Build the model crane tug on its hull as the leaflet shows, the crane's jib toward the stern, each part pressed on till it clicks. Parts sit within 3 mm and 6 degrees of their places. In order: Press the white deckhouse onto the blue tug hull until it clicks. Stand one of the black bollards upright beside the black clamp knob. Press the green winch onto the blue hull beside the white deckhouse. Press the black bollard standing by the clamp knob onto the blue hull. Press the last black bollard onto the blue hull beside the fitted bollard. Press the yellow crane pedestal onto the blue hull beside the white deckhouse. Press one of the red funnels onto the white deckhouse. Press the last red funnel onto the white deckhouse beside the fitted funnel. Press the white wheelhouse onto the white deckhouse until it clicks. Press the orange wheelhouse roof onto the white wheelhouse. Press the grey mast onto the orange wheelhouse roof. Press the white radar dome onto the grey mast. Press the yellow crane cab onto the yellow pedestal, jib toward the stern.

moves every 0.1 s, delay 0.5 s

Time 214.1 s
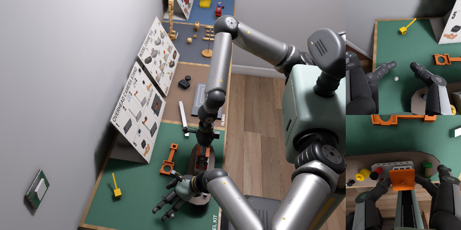C546 R535768456501600501515499599049t500464644i523580645m500532646r477578645e552654515 L498763402433571523533501594029t500524644i523400632m500477646r477398630e559681315

R502480500i500518488r500517490
R501482501i500512491m500502501r500514490
R501484500
R501490500i500505496r500506495
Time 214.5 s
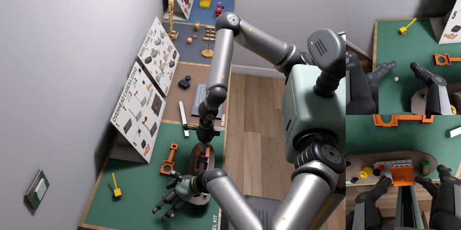C546 R535762456501600501515499599055t500463644i523582644m500535646r477581643e554650516 L498763402433571523533501594029t500524644i523400632m500477646r477398630e559681315

R501496501
Ri500502498
hold
hold
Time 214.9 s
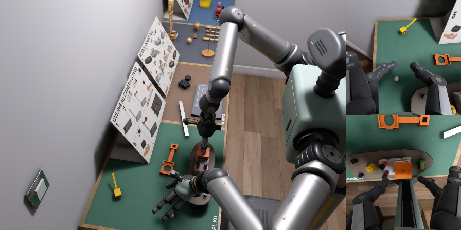C546 R535754456501600501515499599063t500459644i523599632m500540646r477599632e557645517 L498763402433571523533501594029t500524644i523400632m500477646r477398630e559681315

Ri500502498 B499505496
Ri500503497 B497515488
B494525480
B492535473
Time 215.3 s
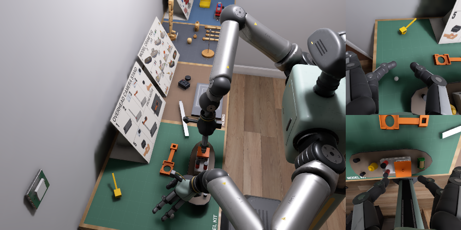C546 R535753456501600501515499599063t500459644i523601631m500540647r477602629e557645517 L498763402433571523533501594029t500524644i523400632m500477646r477398630e559681315

Ri500504497 B491544466
B490551459
Ri500503498 B490556455
B489560452
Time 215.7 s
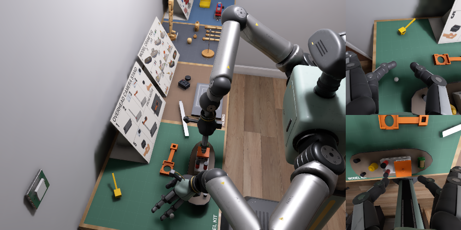C546 R536753454501600501518499598063t500459644i523600631m500540647r477602629e560645514 L497763402434571525536501593029t500524644i523400632m500477646r477398630e555681312

B489562450
B488562450
B489561451
B489557454
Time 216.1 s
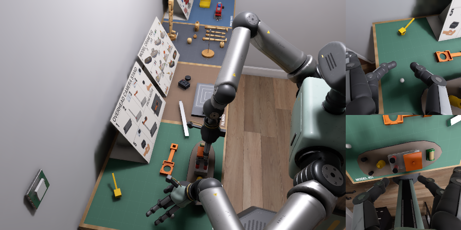C546 R539753443501600501530499595063t500459644i523603629m500540647r477602629e570645501 L494763396438571532547501588029t500524644i523400632m500477646r477398630e541681301

B490553457
B491546463
B493538470
B494528478
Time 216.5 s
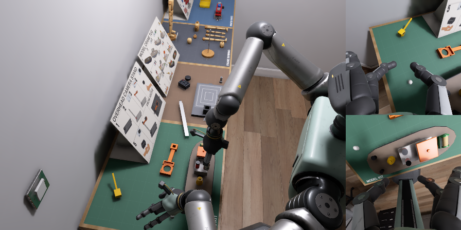C546 R540753430501600501544499590063t500459644i523602630m500540647r477602629e579645483 L488763390443571542560501580029t500524644i523400632m500477646r477398630e521681289

B496518485
B498508493
hold
hold
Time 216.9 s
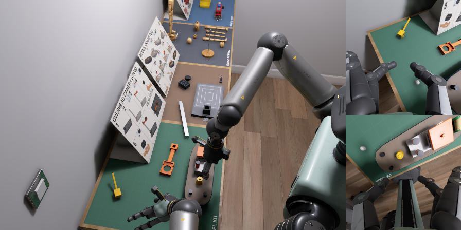C546 R540753421502600501554499584063t500459644i523602630m500540647r477602629e585645469 L484763387448571548569501573029t500524644i523400632m500477646r477398630e504681283

hold
hold
hold
hold
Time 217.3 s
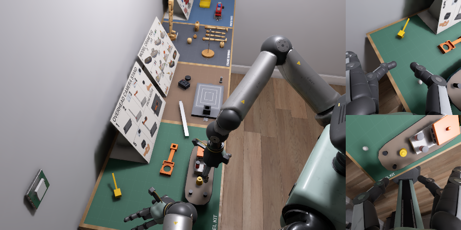C546 R540753419502600500556499583063t500459644i523602630m500540647r477602629e587645465 L483763387450571549571501571029t500524644i523400632m500477646r477398630e500681282

hold
hold
R503493508t500503501m500497500
R505488517501501502500t500506501m500494500
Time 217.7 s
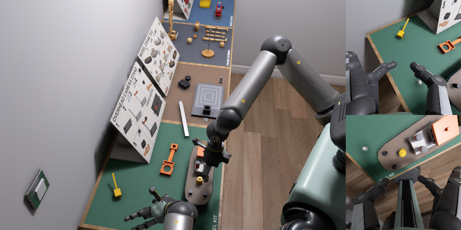C546 R540753419502600501556499583063t500459644i523602630m500540647r477602629e586645465 L483763387450571549571501571029t500524644i523400632m500477646r477398630e501681282

R507487529503502503500t500509501m500491500
R510490539504504504500t500511500m500489500
R511492549504505506500t500504499i500500499m500494499
R512493556505504506500t500518495i500498501m500474492r500498502
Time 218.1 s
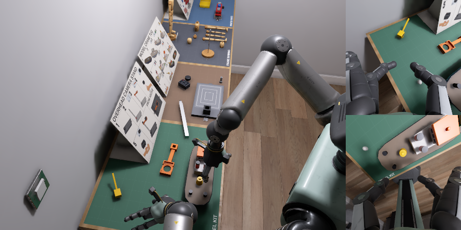C546 R540752420502600500556499583063t500459645i523602630m500540647r477602629e587644466 L483763387450571549571501571029t500524644i523400632m500477646r477398630e501681282

R513495560506504506500t500502500i500501499m500498500r500500499e536496522
R513496561506505506500t500502500m500500501e537498520
R514496561506505506500t500498502i500503498
R513497561506505506500i500504496r500504496e536513524
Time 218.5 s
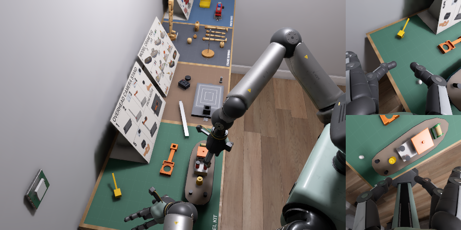C546 R543748436495600505561499580043t500468645i523602630m500529647r477602629e599641475 L483763387450571549571501571029t500524644i523400632m500477646r477398630e501681282

R513498562507505506500i500503497r500504496e535519525
R513500561507505505500r500504496e534524524
R514500561507505505500r500504496e534525521
R514500561507505505500r500504496e533523517
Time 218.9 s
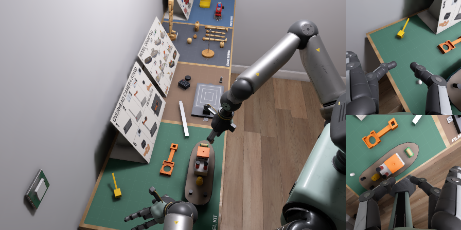C546 R548746463487598514566498575033t500473644i523600632m500524646r477599632e616641485 L483763387450571549571501571029t500524644i523400632m500477646r477398630e501681281

R513500561507505505500r500504496e531526515
R513500561507504505500
R513501560507504505500e526524509
R512501560507505505500e524525508
